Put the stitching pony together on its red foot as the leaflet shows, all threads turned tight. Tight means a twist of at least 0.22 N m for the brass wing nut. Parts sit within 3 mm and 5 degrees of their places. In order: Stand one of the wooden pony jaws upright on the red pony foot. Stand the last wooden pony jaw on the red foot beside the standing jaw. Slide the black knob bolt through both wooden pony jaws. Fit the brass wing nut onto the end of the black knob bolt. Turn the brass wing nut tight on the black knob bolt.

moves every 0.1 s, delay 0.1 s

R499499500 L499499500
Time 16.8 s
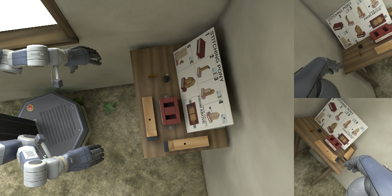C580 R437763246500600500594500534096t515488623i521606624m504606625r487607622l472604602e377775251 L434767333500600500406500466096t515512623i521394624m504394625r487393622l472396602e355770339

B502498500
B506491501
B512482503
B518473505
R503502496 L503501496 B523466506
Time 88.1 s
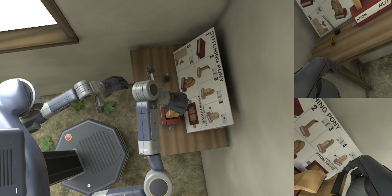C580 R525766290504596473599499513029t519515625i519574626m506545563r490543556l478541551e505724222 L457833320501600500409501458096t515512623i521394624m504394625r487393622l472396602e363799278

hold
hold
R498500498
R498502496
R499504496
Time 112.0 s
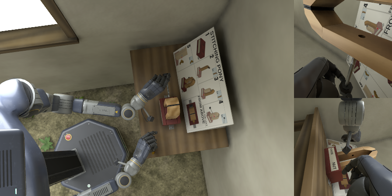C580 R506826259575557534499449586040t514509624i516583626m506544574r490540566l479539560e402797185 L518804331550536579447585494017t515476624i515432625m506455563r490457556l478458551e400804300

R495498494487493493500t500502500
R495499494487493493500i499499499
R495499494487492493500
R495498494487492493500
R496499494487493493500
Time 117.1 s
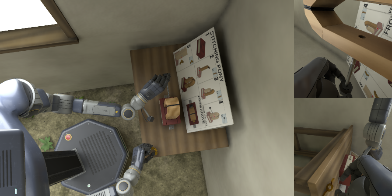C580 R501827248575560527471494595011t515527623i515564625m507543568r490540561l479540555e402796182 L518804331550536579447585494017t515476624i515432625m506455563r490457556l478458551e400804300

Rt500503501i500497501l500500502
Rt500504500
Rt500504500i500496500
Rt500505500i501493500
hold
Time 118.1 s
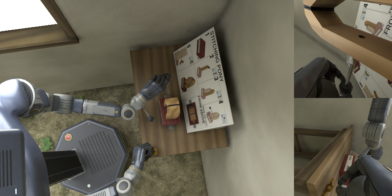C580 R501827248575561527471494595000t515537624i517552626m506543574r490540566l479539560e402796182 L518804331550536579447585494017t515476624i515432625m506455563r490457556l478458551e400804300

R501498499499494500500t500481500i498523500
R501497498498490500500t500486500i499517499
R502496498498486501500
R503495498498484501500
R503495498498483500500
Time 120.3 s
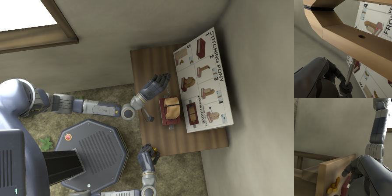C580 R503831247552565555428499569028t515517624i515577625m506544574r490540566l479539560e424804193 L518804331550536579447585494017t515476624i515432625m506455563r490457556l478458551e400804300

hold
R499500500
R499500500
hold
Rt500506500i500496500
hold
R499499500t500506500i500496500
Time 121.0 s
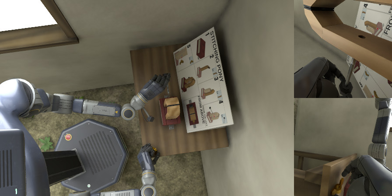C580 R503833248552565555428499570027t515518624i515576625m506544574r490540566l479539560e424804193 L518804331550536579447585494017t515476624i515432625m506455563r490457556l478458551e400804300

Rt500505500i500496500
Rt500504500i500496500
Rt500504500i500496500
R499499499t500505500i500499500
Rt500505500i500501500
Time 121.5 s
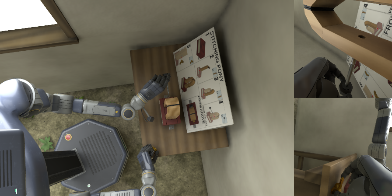C580 R503833248552565555428499570017t515525625i515571625m506543574r490540566l479539560e424804193 L518804331550536579447585494017t515476624i515432625m506455563r490457556l478458551e400804300

Rt500505500
Rt500503499i500495499
Ri501493499m500500497r500500497l500500498
Rt501502499
Rt501504499m500500497r500500497l501500497
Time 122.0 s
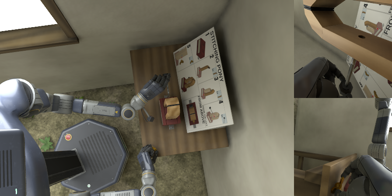C580 R503833247552565555428499570014t515528625i515572625m506543574r490540566l479539560e424804193 L518804331550536579447585494017t515476624i515432625m506455563r490457556l478458551e400804300

R499498500m500500497r500501497
R499495500l500501498
R499490500
R499486501500501501500
R499485501501503503500
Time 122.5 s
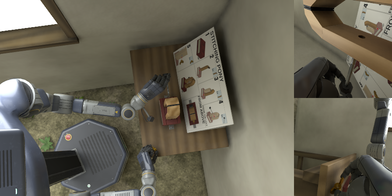C580 R503831247552565555428499570014t515527624i516570625m507544569r490541561l479540556e424804193 L518804331550536579447585494017t515476624i515432625m506455563r490457556l478458551e400804300

R499486502501506506500
R500490503502508508500
R500494504502511510500
R499497504502512512500
R499498505503513513500
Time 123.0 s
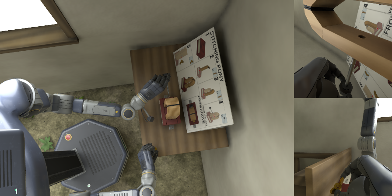C580 R503825249551571550439489578014t515527624i516570625m507544569r490541561l478540556e424804193 L518804331550536579447585494017t515476624i515432625m506455563r490457556l478458551e400804300

R500498505503513513500
R500498505503513512500
R500498504503513512500
R500498504503513513500
R500498504502513513500
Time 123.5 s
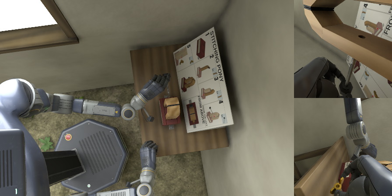C580 R504824251543580542465472589014t515527624i516570625m507544569r490541561l478540556e421804191 L518804331550536579447585494017t515476624i515432625m506455563r490457556l478458551e400804300

R500498504502513512500
R500498504503513512500
R500498505503513512500
R500498504502513512500
R500498504502513513500
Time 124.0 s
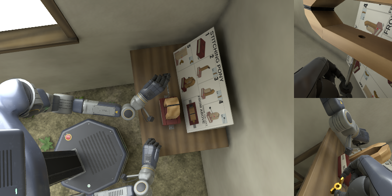C580 R504824253532587537496462592014t515527624i516570625m507544569r490541561l478540556e420803190 L518804331550536579447585494017t515476624i515432625m506455563r490457556l478458551e400804300

R500498504503513513500
R500498504503513512500
R500499504503513512500
R501499504503513512500
R501498504502512513500
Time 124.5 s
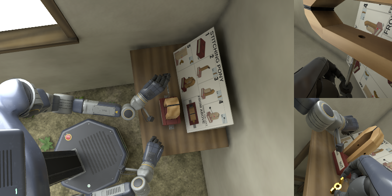C580 R504823256519592535529460587014t515527624i516570625m507544569r490541561l478540556e419803189 L518804331550536579447585494017t515476624i515432625m506455563r490457556l478458551e400804300

R500498503502512513500
R500498503503513512500
R500499504503513512500
R500499503502513513500
R501499503502513513500
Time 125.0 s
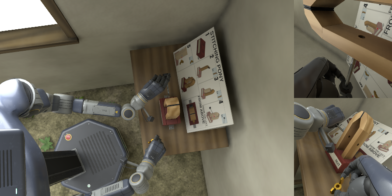C580 R504823258506593537558467575014t515527624i516570625m507544569r490541561l478540556e419803189 L518804331550536579447585494017t515476624i515432625m506455563r490457556l478458551e400804300

R501499503503513513500
R501498504503513513500
R500499504502513512500
R500502503502512511500
R499505502502510509500
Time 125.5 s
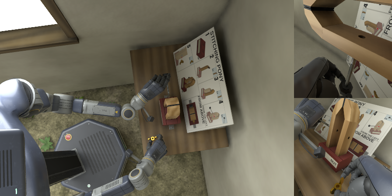C580 R505823260493590542581481556014t515527624i516570625m507544569r490541561l478540556e421804190 L518804331550536579447585494017t515476624i515432625m506455563r490457556l478458551e400804300

R500509501501507507500
R499511501501504504500
R499510500
R499507500
R499503500
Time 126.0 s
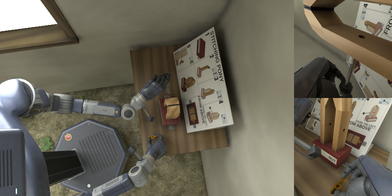C580 R504828261488588546588489545014t515527624i516570625m507544569r490541561l478540556e421804190 L518804331550536579447585494017t515476624i515432625m506455563r490457556l478458551e400804300

hold
hold
hold
R500501499500499501500
R500503499500499502500
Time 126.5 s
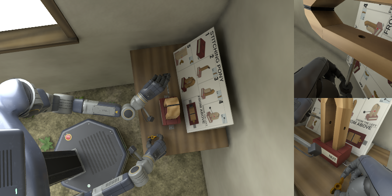C580 R504829261488588546588489546014t515527624i516570625m507544569r490541561l478540556e421804189 L518804331550536579447585494017t515476624i515432625m506455563r490457556l478458551e400804300

R501506500500499502500
R501508500500498503500
R501506499
R500504499500499501500
hold
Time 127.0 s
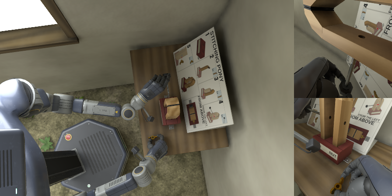C580 R505832261483588545587492548014t515527624i516570625m507544569r490541561l478540556e423804191 L518804331550536579447585494017t515476624i515432625m506455563r490457556l478458551e400804300

hold
R499500500
hold
hold
hold
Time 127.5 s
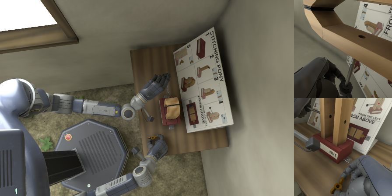C580 R505833261482587545587493548014t515527624i516570625m507544569r490541561l478540556e423804191 L518804331550536579447585494017t515476624i515432625m506455563r490457556l478458551e400804300

Rt501502500i500498500
Rt499500500i500499500
Rt500498500i500502500
Rt500497500i500503500
Rt500496500i500504500
Rt500492500i500506500m500500501r500500501l500500501
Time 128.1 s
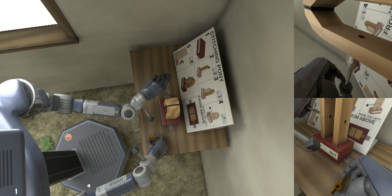C580 R505833261482587545587493548017t515525625i515571625m507544569r490541561l478540556e423804191 L518804331550536579447585494017t515476624i515432625m506455563r490457556l478458551e400804300

Ri500503500m500500503r500500502l500500502
Rm500500504
Rm500500504r500500502l500500502
Rr500500502
Rr500500502
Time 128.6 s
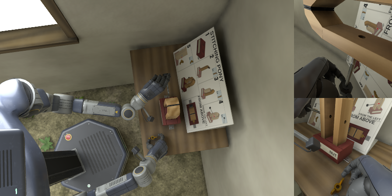C580 R505833261482587545587493548027t515518625i515576625m507543573r490541563l478540558e423804191 L518804331550536579447585494017t515476624i515432625m506455563r490457556l478458551e400804300

Rr500500502l501500501
R499497500
R499493500m500500501r500499501l501499501
R499488500
R499483500
R499482500
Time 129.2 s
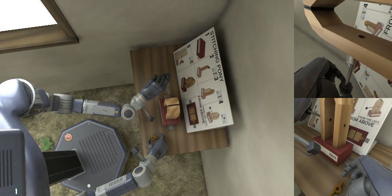C580 R505830261482588545587493548027t515518625i515576625m507543574r490540566l479539559e424804191 L518804331550536579447585494017t515476624i515432625m506455563r490457556l478458551e400804300

R500485500
R500491500500500501500
hold
R499499499
hold
hold
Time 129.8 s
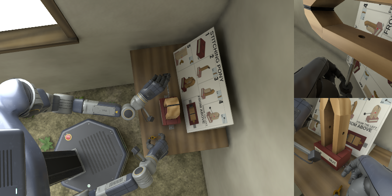C580 R505824261481587545587494548027t515518625i515576625m507543575r490540566l479539559e426804192 L518804331550536579447585494017t515476624i515432625m506455563r490457556l478458551e400804300

L499499498500499500500
L500500496499499500500
L500500494499499500500
L500499492
L500499492
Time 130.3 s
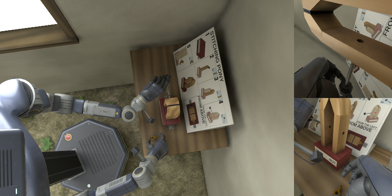C580 R505824261481587545587494548027t515518625i515576625m507543575r490540566l479539559e426804192 L518805329549537579447585493017t515476624i515432625m506455563r490457556l478458551e401804300

L500499492
L500499494
L500499496
hold
L499500499
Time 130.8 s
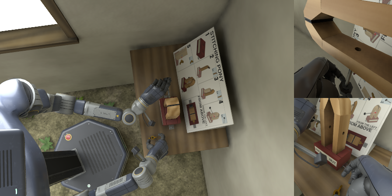C580 R505824261481587545587494548027t515518625i515576625m507543575r490540566l479539559e426804192 L519804326549537579447585493017t515476624i515432625m506455563r490457556l478458551e402804300

hold
hold
L499499499498502501500
L499499499496504502500
L498498500493507504500
L498497500491510506500
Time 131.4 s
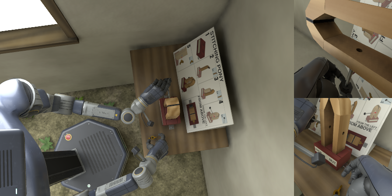C580 R505824261481587545587494548027t515518625i515576625m507543575r490540566l479539559e426804192 L519805326551542575445583492017t515476624i515432625m506455563r490457556l478458551e400804300

L499497500490510508500
L499497499490509510500i502510498
L500496499490508512500
L501496499490507512500t501491499i502508498
L501496498490507512500t501489498i501510497
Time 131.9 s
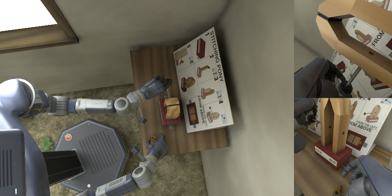C580 R505824261481587545587494548027t515518625i515576625m507543575r490540566l479539559e426804192 L519804325552564556428569488018t515476624i515432625m506455563r490457556l478458551e396805298

L501497498490507513500t501490498i501509498
L500498498490507513500t501487497i501511497
L501498498489507512500t502485497i502512497
L501498498487506511500t502483496i502515496
L501498498485506509500t502482495i503517495
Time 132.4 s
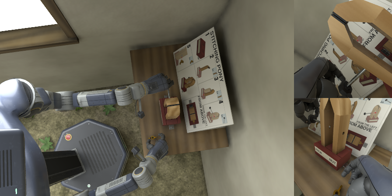C580 R505824261481587545587494548027t515518625i515576625m507543575r490540566l479539559e426804192 L520804323540584536413547487017t515476624i515432625m506455563r490457556l478458551e403803303

L500499498485505508500t502480494i503519494
L500499498485505508500
L501498499484505508500t502481495
L501498499484504508500
L501499499484504508500
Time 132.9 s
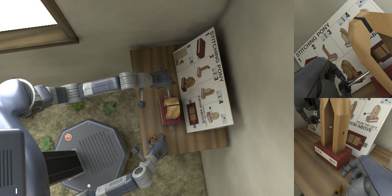C580 R505824261481587545587494548027t515518625i515576625m507543575r490540566l479539559e425804192 L520804322529595509406530485016t515475624i516432625m506455563r490457556l478458551e412799311

L501499499485505507500
L500499499484504505500
L500499499483503504500
L500500499483502502500
L500500499482501501500
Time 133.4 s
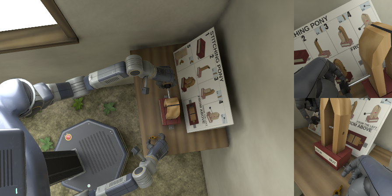C580 R505824261481587545587494548027t515518625i515576625m507543575r490540566l479539559e425804192 L520804320516596475402512486016t515475624i516432625m506455563r490457556l478458551e419794317

L499500500482501501500
L500500500482501501500
L500501499482501501500
L500501499483501501500t503481495i502519494
L500500499484501501500
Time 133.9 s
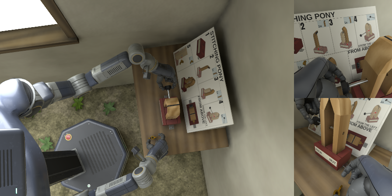C580 R505824261481587545587494548027t515518625i515576625m507543575r490540566l479539559e425804192 L521804319512582443401504485016t515475624i516432625m506455563r490457556l478458551e421793318

L500500499486501501500
L499500498492501501500
L499500497497500500500
L500499498499500500500
hold
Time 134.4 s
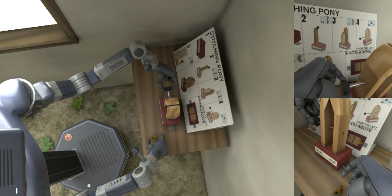C580 R505824261481587545587494548027t515518625i515576625m507543575r490540566l479539559e425804192 L521804318510571430401500486016t515475624i515433625m506455563r490457556l478458551e423791319

hold
hold
L499499499501500500500
L499498498502500500500
L499497496502500500500
L499497495502500500500
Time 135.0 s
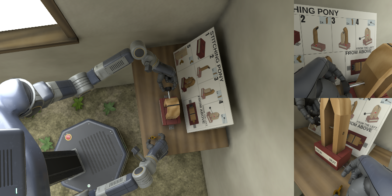C580 R505824261481587545587494548027t515518625i515576625m507543575r490540566l479539559e425804192 L521804317509572432401500486016t515475624i515433625m506455563r490457556l478458551e423791319

L500498494
L500499493
L500499493
L500499493
L500499495
